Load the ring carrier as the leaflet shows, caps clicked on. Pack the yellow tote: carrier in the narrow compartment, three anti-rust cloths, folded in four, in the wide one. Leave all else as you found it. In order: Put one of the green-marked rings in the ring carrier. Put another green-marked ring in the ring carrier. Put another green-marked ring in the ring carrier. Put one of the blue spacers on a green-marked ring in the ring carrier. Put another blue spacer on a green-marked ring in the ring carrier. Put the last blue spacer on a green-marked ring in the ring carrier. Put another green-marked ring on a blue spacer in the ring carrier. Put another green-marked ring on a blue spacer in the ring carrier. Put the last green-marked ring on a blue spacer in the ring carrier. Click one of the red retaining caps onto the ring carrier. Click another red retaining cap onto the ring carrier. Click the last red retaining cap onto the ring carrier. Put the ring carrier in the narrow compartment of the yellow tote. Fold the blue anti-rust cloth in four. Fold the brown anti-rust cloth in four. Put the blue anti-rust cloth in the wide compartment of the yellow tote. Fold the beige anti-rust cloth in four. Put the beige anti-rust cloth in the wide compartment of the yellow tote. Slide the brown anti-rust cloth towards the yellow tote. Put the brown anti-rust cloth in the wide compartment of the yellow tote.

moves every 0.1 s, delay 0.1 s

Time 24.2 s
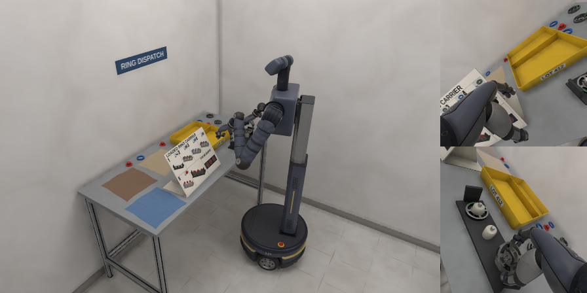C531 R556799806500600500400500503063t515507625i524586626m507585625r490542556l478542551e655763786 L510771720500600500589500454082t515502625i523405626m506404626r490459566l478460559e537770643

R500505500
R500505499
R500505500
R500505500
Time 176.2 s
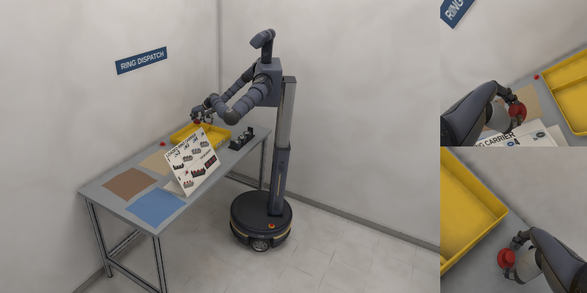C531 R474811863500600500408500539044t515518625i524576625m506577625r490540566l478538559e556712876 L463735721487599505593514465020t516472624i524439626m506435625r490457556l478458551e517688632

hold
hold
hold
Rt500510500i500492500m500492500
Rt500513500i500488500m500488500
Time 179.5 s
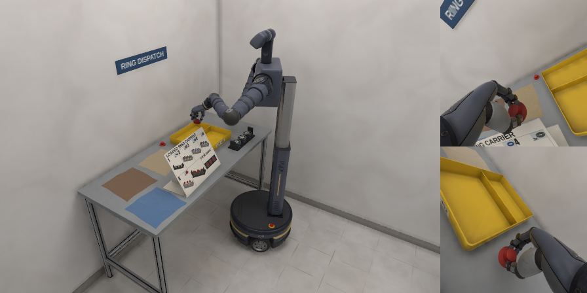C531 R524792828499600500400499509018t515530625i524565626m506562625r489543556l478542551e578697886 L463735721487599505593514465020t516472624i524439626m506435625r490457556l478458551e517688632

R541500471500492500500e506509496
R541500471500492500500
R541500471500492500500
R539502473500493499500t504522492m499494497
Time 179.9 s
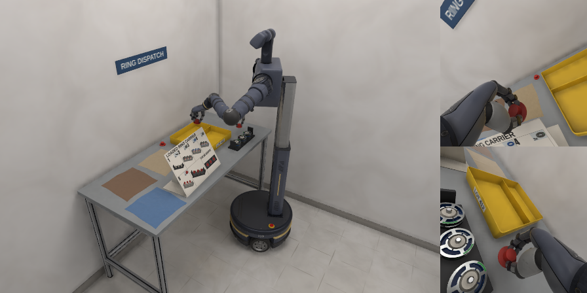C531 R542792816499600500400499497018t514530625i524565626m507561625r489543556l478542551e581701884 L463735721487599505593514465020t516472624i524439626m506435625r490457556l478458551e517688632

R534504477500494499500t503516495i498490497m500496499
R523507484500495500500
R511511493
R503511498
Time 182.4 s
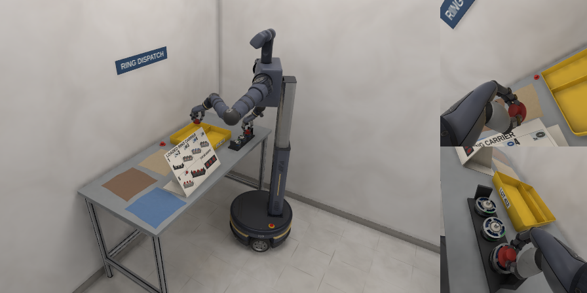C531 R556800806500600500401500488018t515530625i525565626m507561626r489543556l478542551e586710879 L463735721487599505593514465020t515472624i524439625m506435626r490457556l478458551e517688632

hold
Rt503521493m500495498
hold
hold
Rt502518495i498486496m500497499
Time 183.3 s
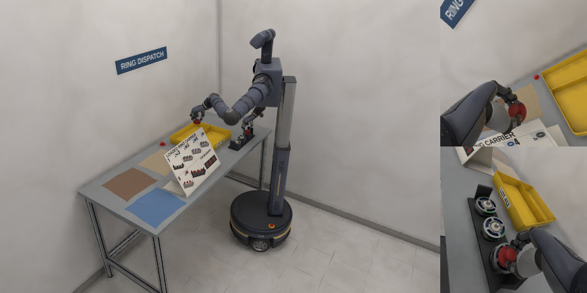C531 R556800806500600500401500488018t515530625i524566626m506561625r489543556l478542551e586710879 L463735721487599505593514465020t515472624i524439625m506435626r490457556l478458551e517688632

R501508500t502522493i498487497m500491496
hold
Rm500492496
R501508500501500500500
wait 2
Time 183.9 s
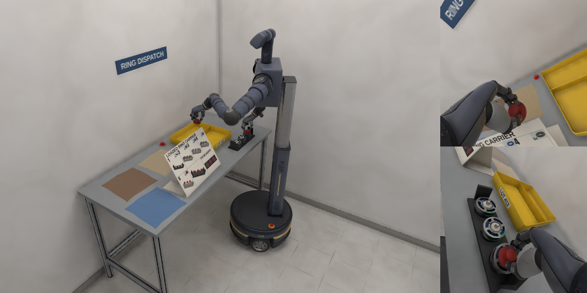C531 R556800806500600499401500488018t515530625i524565626m506560625r489543556l478542551e586710879 L463735721487599505593514465020t515472624i524439625m506435626r490457556l478458551e517688632

hold
R501506500
R501504500
R501502500
R501500500
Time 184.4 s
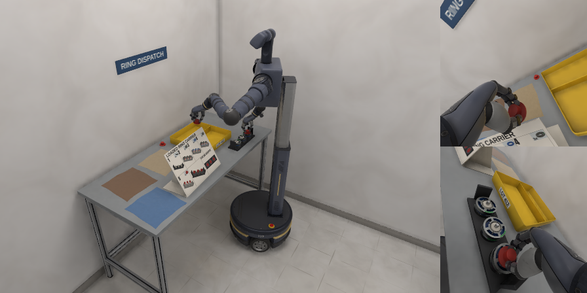C531 R556800806500600500401500488018t515530625i524565626m506561625r489543556l478542551e586711879 L463735721487599505593514465020t515472624i524439625m506435626r490457556l478458551e517688632

R501499500
R500498500t502519494i498489497m500493497
Rt502516495i499490497m500495497
Rt502518495i498489497m500494497
Rt502520493i498488496m500493496
Rt503522493i498487496m500492497
hold
hold
Rm500492496
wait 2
Rt501511497i498493498m499496498
R501499499t500501500i499500500m499500500
Rt500499500i500502500m500502500
Rt500498500i500503500m501503500
Rt500497500i500503500m501503500
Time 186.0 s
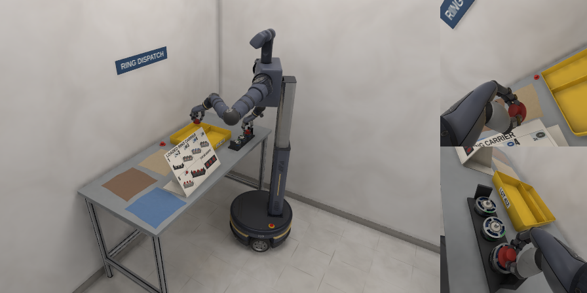C531 R556800807500600500401500488021t515529625i524567626m506562625r489543556l478542551e586711879 L463735721487599505593514465020t515472624i524439625m506435626r490457556l478458551e517688632

R500500500t501493499i500506499m500508499r500499502l500499501
Ri500503499m500509499r501497503l501498505
Rt500496499m500506500r500498506l500499503
R500499500t500499500i499499500m500501501r500499504l501498504
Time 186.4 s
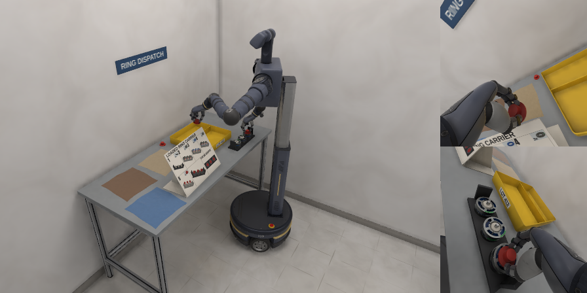C531 R556800806500600500401500488033t515523624i525572625m506570625r490541558l478541553e586711879 L463735721487599505593514465020t515472624i524439625m506435626r490457556l478458551e517688632

R500494500l501498503
R499487501t500504500i499496500m500497500r500500505l501499504
R496479503i500498500r500500504
R489474506500501500500t500510498i500495499m500495498r500501501l500501500 Lt502488497m500507497
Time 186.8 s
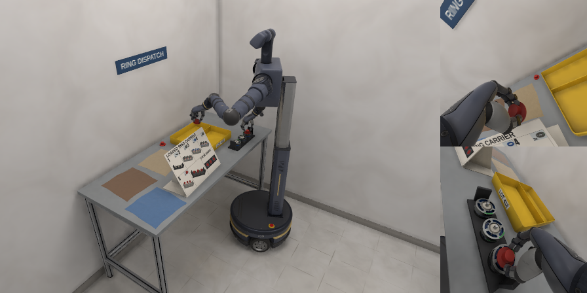C531 R556797806500600500401500488033t515522624i524571625m507571625r490540563l479539558e586709880 L463735721487599505593514465020t515472624i524439625m506435626r490457556l478458551e517688632

R475479511500502500500t500502500i500499500m500498500r500500501l500500501
R462488515500503500500t500507498i499495499m500496499r500500499l500500499
R456493518500503500500t500496501i500501500m500501501r500500501l500500501
R455494518500503500500
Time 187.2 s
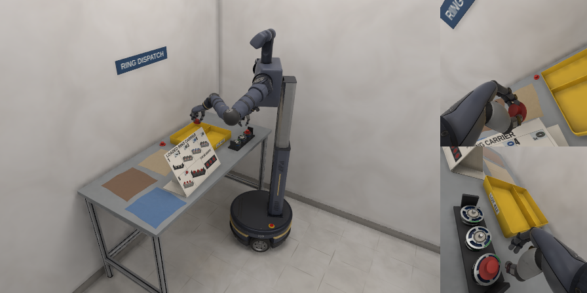C531 R546789811500600500400500490023t515529623i523567625m507567625r490540565l478539559e583702884 L463735721487599505593514465020t516472624i524438625m506436625r490457556l478458551e517688632

R456494518500503500500
R456494518500503500500e485491504
R456494519500503500500e484492503
R455494518500503500500
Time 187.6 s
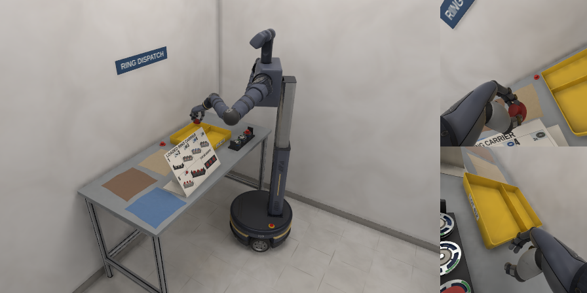C531 R527786818500600500400500495028t515525624i524568625m507568625r490540566l478539559e577698886 L463735721487599505593514465020t516472624i524438625m506436625r490457556l478458551e517688632

R455495518500503500500
R456494517
R461494516500502501500
R468495514500503501500
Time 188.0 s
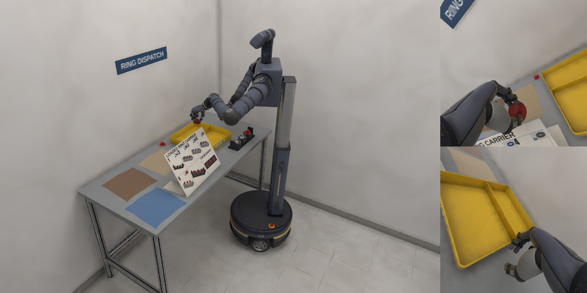C531 R508784826501600500400501498028t515525624i524568625m507568625r490540566l478539559e571697886 L463735721487599505593514465020t516472624i524438625m506436625r490457556l478458551e517688632

R477497510
R485498506500501500500
R492499503
hold
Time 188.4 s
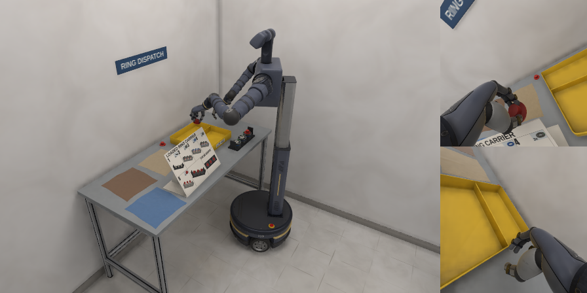C531 R497783831500600500400500501028t515525624i524568625m507568625r490540566l478539559e568697886 L463735721487599505593514465020t516472624i524438625m506436625r490457556l478458551e517688632

Lt500488497
hold
L501500501
L504500505500501500500
L510501511499503499500
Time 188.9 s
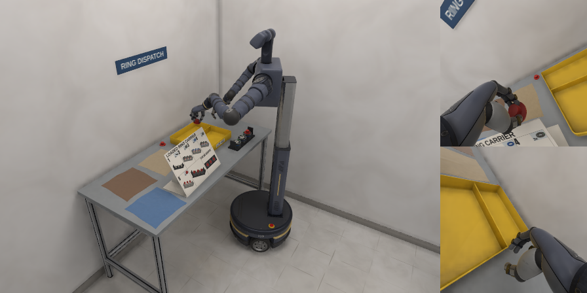C531 R496782831500600500400500501028t515525624i524568625m507568625r490540566l478539559e568697885 L463735721487599505593514465020t516472624i524439625m506436625r490457556l478458551e517688632

L517502519499506498500
L523502526498508497500
L529503533498510497500
L532503537498511497500
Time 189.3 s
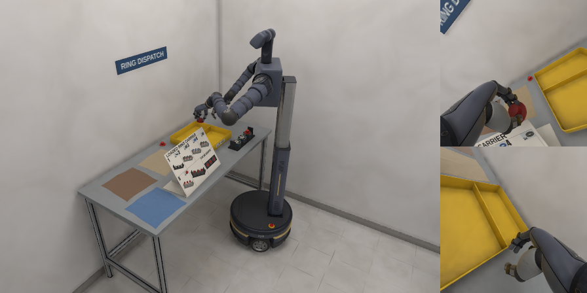C531 R496782831500600500400500501028t515525624i524568625m507568625r490540566l478539559e568697885 L469736728490599504590511458020t516472624i524439625m506436625r490457556l478458551e513690636

L533504538498511496500e477509529
L533504538498511496500e477509531
L533504538498511497500e478510535
L534505538498511497500
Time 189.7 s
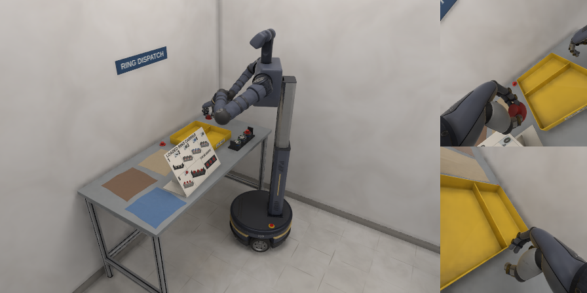C531 R496783831500600500400500501028t515525624i524568625m507568625r490540566l478539559e568697885 L483737745495600503582505443020t516472624i524439625m506436625r490457556l478458551e504695648

L535509535498510497500
L536516531499509497500
L535523527500508499500t499488497m501506498
R500499499 L535528523500507500500
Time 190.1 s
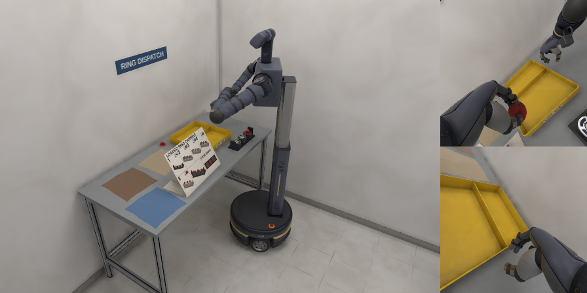C531 R496783831500600500400500501028t515525624i524568625m507568625r490540566l478539559e568697885 L499742760500600500573500432020t516472624i524439625m506436625r490457556l478458551e497701664

L536530521500506500500e503525528
L535531520500505500500
L535531520500505500500
L535531520500505500500
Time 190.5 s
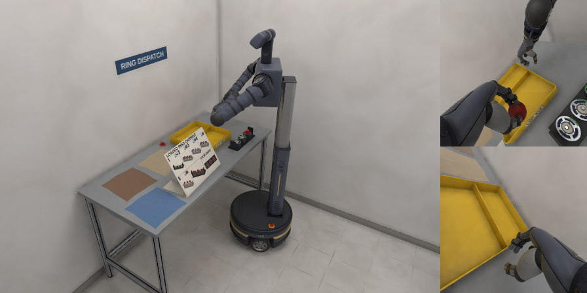C531 R496782831500600500400500501028t515525624i524568625m507568625r490540566l478539559e568698885 L514754769500600500566500425020t514472624i524439625m507435625r490457556l478458551e498713676

L535531520500505500500
L535531520501505500500e514521524
L535531520501506500500
L534531519500506500500t502488497
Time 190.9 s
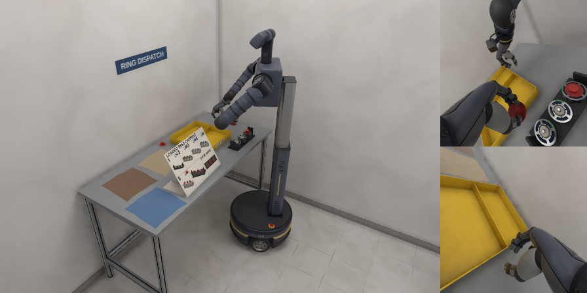C531 R496782831500600500400500501028t515525624i524568625m507568625r490540566l478539559e568697885 L529768778500600500560500420020t514472624i524439625m507435625r490457556l478458551e504724687

L532533518500505499500
L529535516500505499500e518517518
L520536511e515513511
L509535505501501500500e512510504
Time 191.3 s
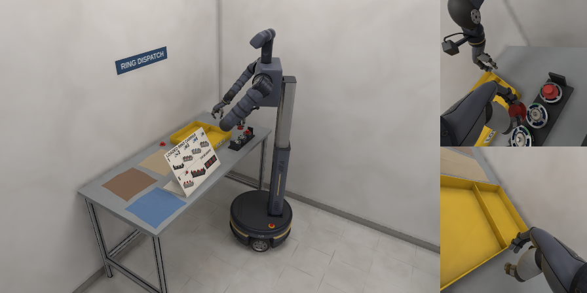C531 R496782831500600500400500501028t515525624i524568625m507568625r490540566l478539559e568697885 L542783786500600499554499416020t515472624i524439625m507435625r490457556l478458551e512732696

L502528500
L500518499
L499509499
hold
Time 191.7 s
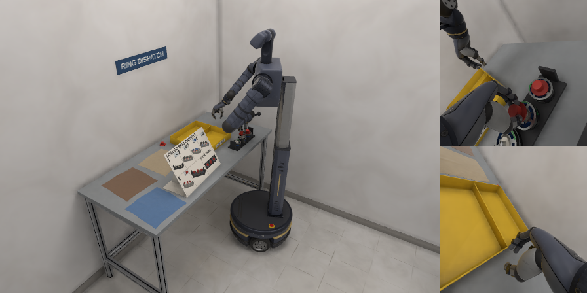C531 R496782831500600500400500501028t515525624i524568625m507568625r490540566l478539559e568697885 L545794788500600500553500415020t515472624i524439625m507435625r490457556l478458551e516735697

L500500500
hold
hold
L500501500
L501503499
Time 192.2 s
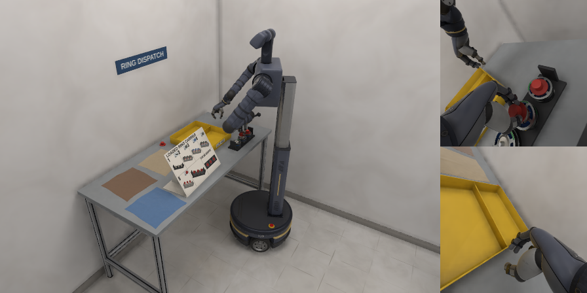C531 R496782831500600500400500501028t515525624i524568625m507568625r490540566l478539559e568697885 L545795788500600500553500415020t515472624i524439625m507435625r490457556l478458551e517735697

L502504499
L501503500
L500503500t503487497m499507497
L500503500
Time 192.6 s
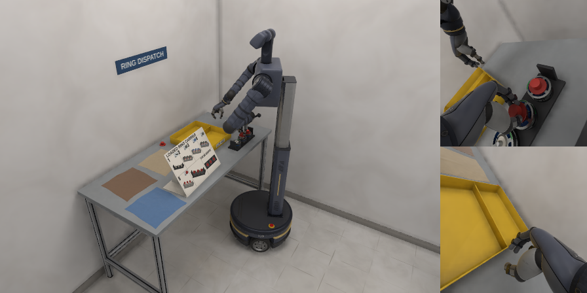C531 R496782831500600500400500501028t515525624i524568625m507568625r490540566l478539559e568697885 L545797788500600500553500415020t515472624i524439625m507435625r490457556l478458551e517736697

L500503499
L500503499
L500504500
L501504500
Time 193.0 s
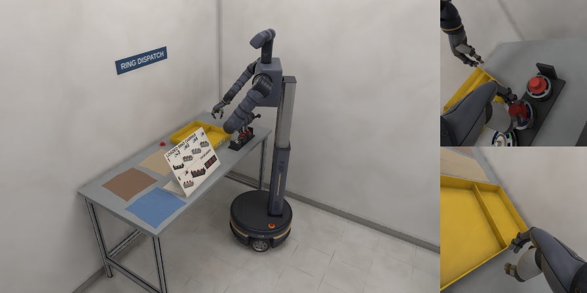C531 R496782831500600500400500501028t515525624i524568625m507568625r490540566l478539559e568697885 L545798788500600500553500415020t517472624i524438625m506436625r490457556l478458551e518736697

L501503500t500488497
L500503500
L500503500
L500503499
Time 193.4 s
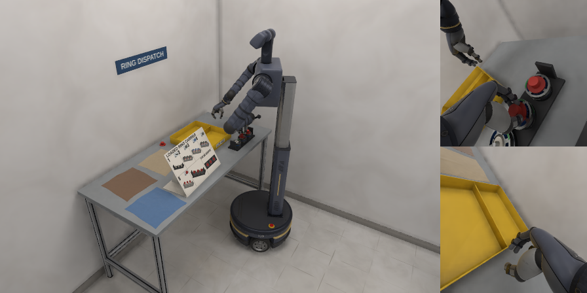C531 R496782831500600500400500501028t515525624i524568625m507568625r490540566l478539559e568697885 L545800788500600500553500415020t517472624i524438625m506436625r490457556l478458551e518737697

L500503499
L500504499
hold
L500500500
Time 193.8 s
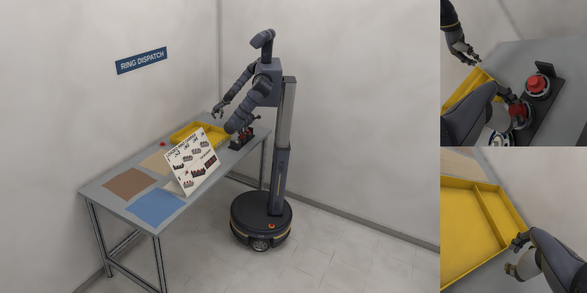C531 R496782831500600500400500501028t515525624i524568625m507568625r490540566l478539559e568697885 L545800788500600501553500415020t516472624i524439625m506436625r490457556l478458551e519737697

hold
hold
Lt499488497
hold
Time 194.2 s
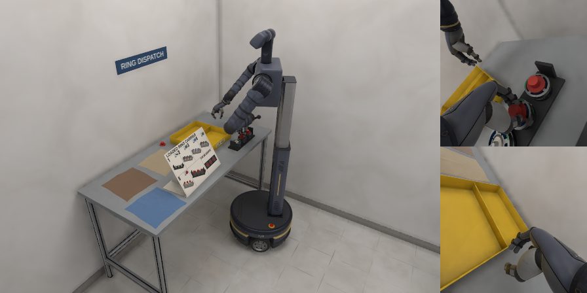C531 R496782831500600500400500501028t515525624i524568625m507568625r490540566l478539559e568697885 L545800788500600500553500415020t516472624i524439625m506436625r490457556l478458551e519737697

hold
L500501499t500485495i498507498m500508497
L500503499t501480494i498509498m500510497
L500506499t501479493m500511496
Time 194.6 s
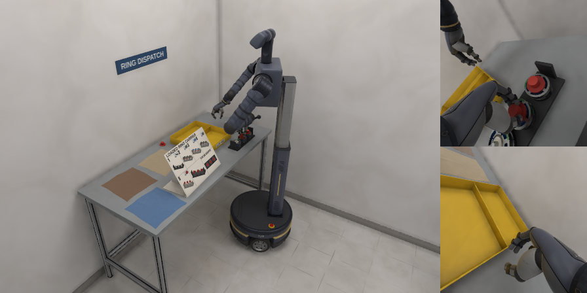C531 R496782831500600500400500501028t515525624i524568625m507568625r490540566l478539559e568697885 L545800788500600500553500415020t516472624i524439625m506435625r490457556l478458551e519737697

L500508499
L500509499499500501500
Lt501480494i498510496m500510496
L500510499
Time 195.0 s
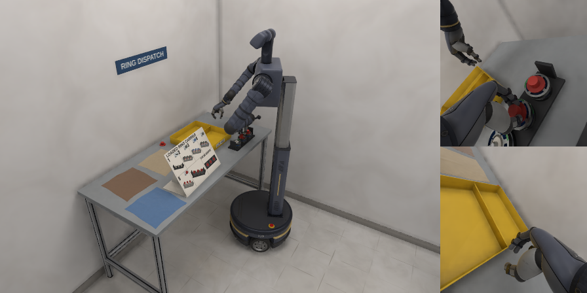C531 R496782830500600500400500501028t515525624i524568625m507568625r490540566l478539559e568697885 L545800788500600501553501415019t515472624i524439626m506436625r490457556l478458551e519737697

hold
hold
hold
hold
hold
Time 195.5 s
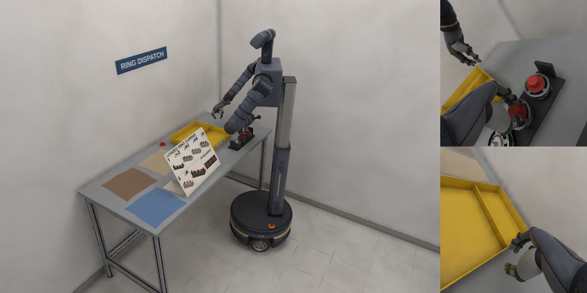C531 R496782830500600500400500501028t515525624i524568625m507568625r490540566l478539559e568698885 L545801788500600500553500415019t515472624i523440625m506436625r490457556l478458551e519737697

L500507498
L500504498
L500502499
L500501499
L500499498
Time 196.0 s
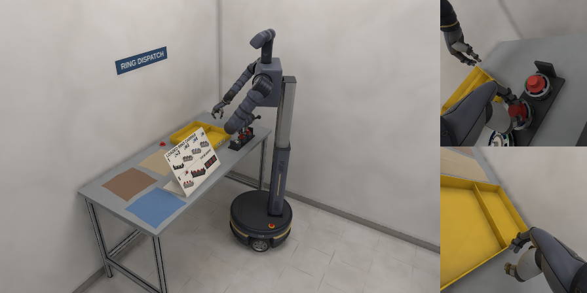C531 R496782831500600500400500501028t515525624i524568625m507568625r490540566l478539559e568698885 L545800788500600500553500415019t515471624i523439625m506436625r490457556l478458551e519737697

hold
L500499499
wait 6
Lt500490497i499506498m500506498
Lt500501500i500501500m500501500
Lt500502500i500499500m500499500
Lt500502500i500497500m500497500
Lt500503500i500496500m500496500
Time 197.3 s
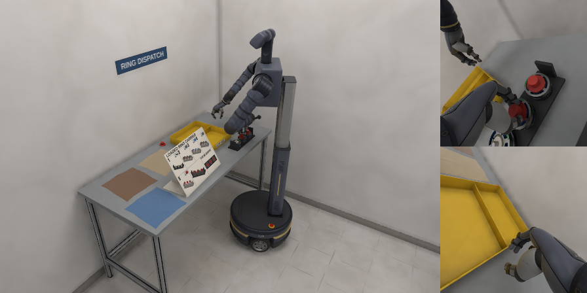C531 R496782831500600500400500501028t515525624i524568625m507568625r490540566l478539559e568697885 L545800788499600500553500415023t516473624i524437626m506434626r490457556l478458551e519737697

Lt500505500i500492500m500494500r500501502l500501501
Lt500504500m500496500r500500504l501503503
Lm500499499r500501504l501502505
Li500499500r500503504
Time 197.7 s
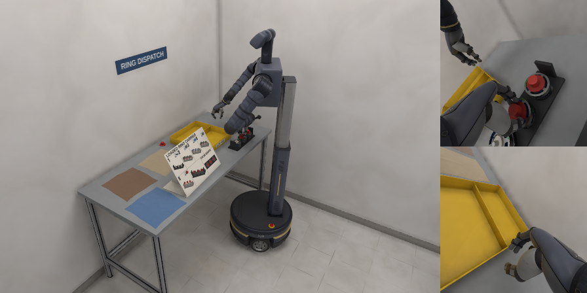C531 R496782831500600500400500501028t515525624i524568625m507568625r490540566l478539559e568697885 L545800787499600500553500415034t516477624i524429626m506428626r490457559l478461553e519737697

Lr500503504
Lr500501504l500499503
Lr500499503
Lr500500502l500500502
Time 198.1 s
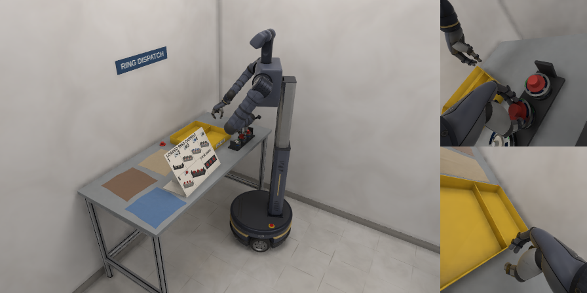C531 R496782831500600500400500501028t515525624i524568625m507568625r490540566l478539559e568697885 L545800787499600500553500415034t516478624i524429626m506429625r490460564l478460557e519737697

Lr500500502
Ll501500501
L500496500t500505500i500495500m500495500l501500501
L500490500
L499481500l500501501
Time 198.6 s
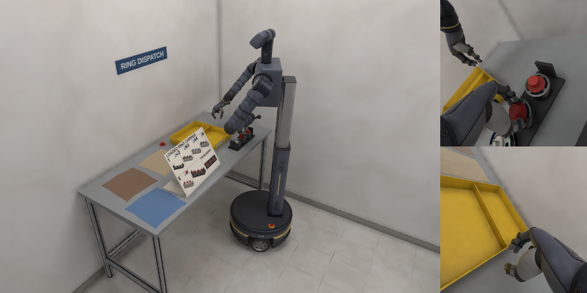C531 R496782831500600500400500501028t515525624i524568625m507568625r490540566l478539559e568697885 L545799788499600500553500415039t515480624i524426626m506426625r490460566l479460559e519737697

L498472499e490493501
L491467495500498500500e486489497
L479468488500495499500e484487487
L469474481500493499500e484486478
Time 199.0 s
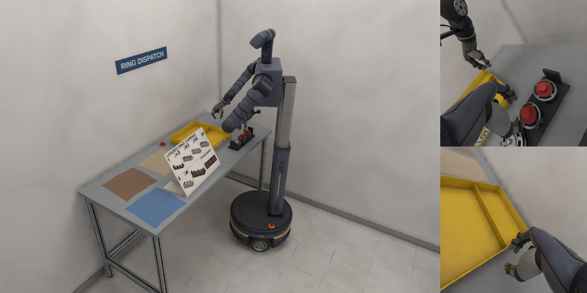C531 R496782831500600500400500501028t515525624i524568625m507568625r490540566l478539559e568697885 L542787786499600500555500416044t515483624i524424626m506424625r490460566l478461560e515734696

L463479477500492500500e484484473
L460482475500492500500e486482471
L460483475500492500500e487481470
L461484476499491500500e489481472
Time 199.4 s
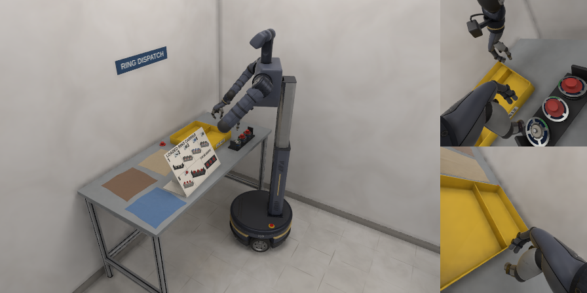C531 R496782831500600500400500501028t515525624i524568625m507568625r490540566l478539559e568697885 L526778776500600500564500423044t515483624i524424626m506424625r490460566l478461560e509727685

L461484476499491500500e491481473
L461483476500492500500e492479472
L461483476500492500500e493479472
L461483476500491500500e495479475
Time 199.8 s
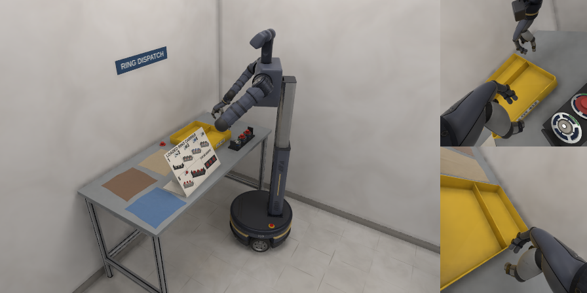C531 R496782831500600500400500501028t515525624i524568625m507568625r490540566l478539559e568697885 L510771766500600500573500432044t515483624i524424626m506424625r490460566l478461560e504719672

L461483477500491500500e496478476
L460482479500491500500
L459481481501490502500
L458481484501489503500
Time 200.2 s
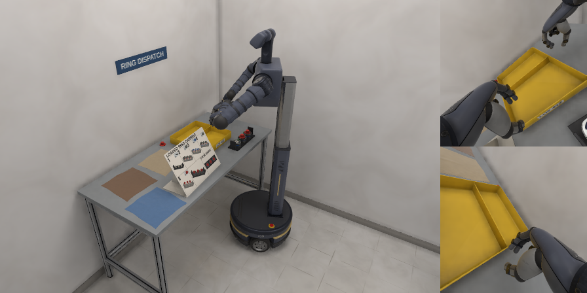C531 R496782831500600500400500501028t515525624i524568625m507568625r490540566l478539559e568697885 L492763756500600501582500443044t515483624i524424626m506424625r490460566l478461560e503710662

L458481486501488504500
L460481488502488504500e496487494
L465483490502489503500e495488496
L472486492501492502500
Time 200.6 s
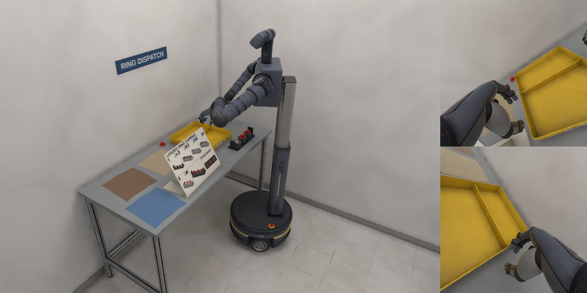C531 R496782831500600500400500501028t515525624i524568625m507568625r490540566l478539559e568697885 L475755750495600503590506458044t515483624i524424626m506424625r490460566l478461560e502704657

L481490495501494502500
L490495497
L497498499
hold
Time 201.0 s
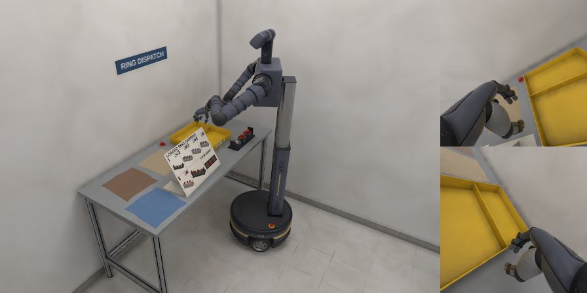C531 R496782831500600500400500501028t515525624i524568625m507568625r490540566l478539559e568698885 L468751748492600503593508465044t515483624i524424626m506424625r490460566l478461560e501701656

L500500500
hold
B504500500
B517500500
B532500500
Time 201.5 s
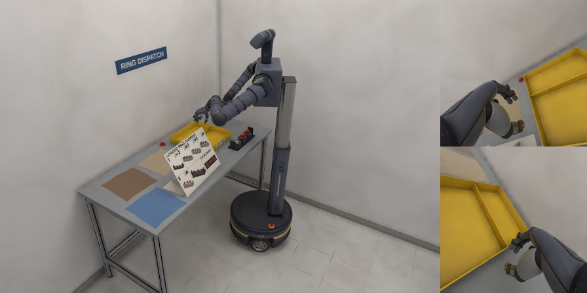C531 R496782831500600500400500501028t515525624i524568625m507568625r490540566l478539559e567698886 L467751748492600503593508464044t515483624i524424626m506424625r490460566l478461560e500701656

B541500501
B541500501
B532500501
B516500500
